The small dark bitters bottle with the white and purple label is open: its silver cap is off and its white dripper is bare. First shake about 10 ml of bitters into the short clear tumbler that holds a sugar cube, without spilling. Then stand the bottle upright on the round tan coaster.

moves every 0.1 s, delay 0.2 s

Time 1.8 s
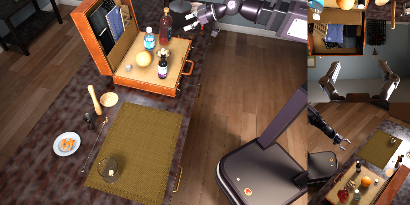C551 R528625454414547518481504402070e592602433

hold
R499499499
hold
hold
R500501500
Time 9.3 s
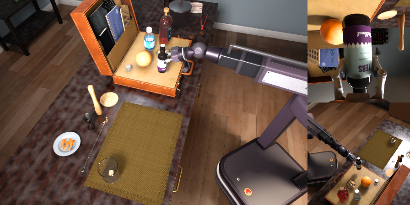C551 R504676456411542519479500402045e570655436

R468500449501492499500
R464501443501491499500
R463501440502490499500
R463501439503489499500
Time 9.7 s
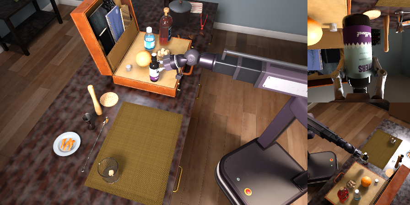C551 R492676438410543510489501401045e561655426

R463501439504489499500
R463501440506489499500
R463501440508489499500
R464501441511489500500
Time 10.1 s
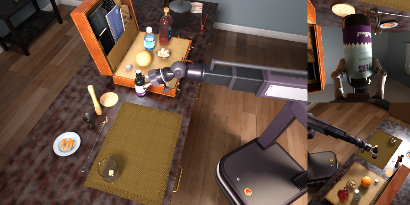C551 R474677408410544498507508401045e542655405

R464501442515488500500
R465502444519487500500
R466502448524486501500
R469501453527486502500
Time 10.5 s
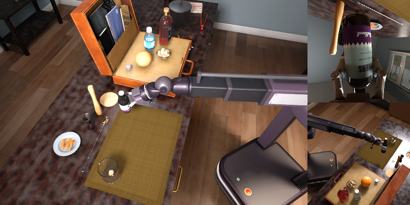C551 R458678383412546492524529407045e526655386

R473501459527487502500
R477500466526488502500
R482500473522490502500
R487499480517493501500
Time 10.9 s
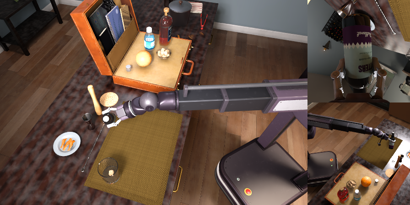C551 R445679365412547493539563433045e514655369

R492499486511495501500
R495499492507497501500
hold
R500500499501500500500
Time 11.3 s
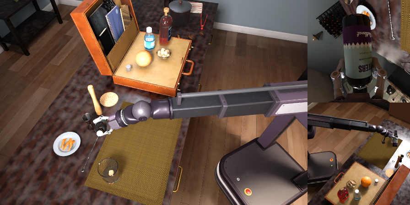C551 R441679359412547495543574448045e510655364

hold
hold
R500500500
R500505500e500505500
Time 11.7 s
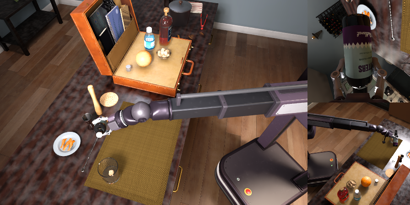C551 R441679359412547495543575450045e509655362

R500513500e500513500
R500521500e500520500
R500524500e499522500
R500524500e500523500
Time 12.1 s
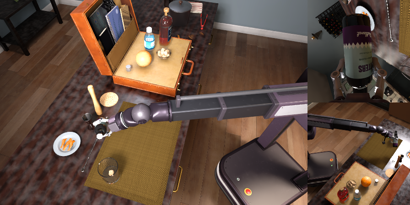C551 R441682359412547495543575450045e509658362

R501520500e501521500
R501512500e501513500
hold
hold
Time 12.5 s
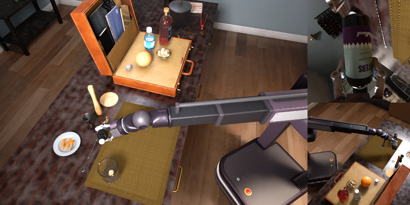C551 R441692359412547495543575450045e509669363

hold
hold
R503503498506499498500
R505507496512498495500
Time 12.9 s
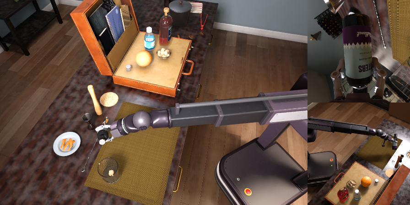C551 R441692359412547495543575450045e509669363

R505511492522496493500
R503511490532494491500
R500505490538493493500
R497497491540493496500
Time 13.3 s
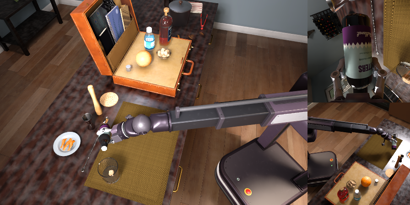C551 R443695356416554504551581471045e509669358

R497488494540494499500
R498482495539497501500
R499480492539499499500
R498480488539500496500
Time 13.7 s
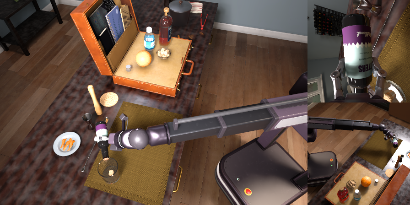C551 R442693353418549528556579525045e507669345

R496482483538500492500
R495485481535500490500
R496489485526500490500
R497493490516499493500
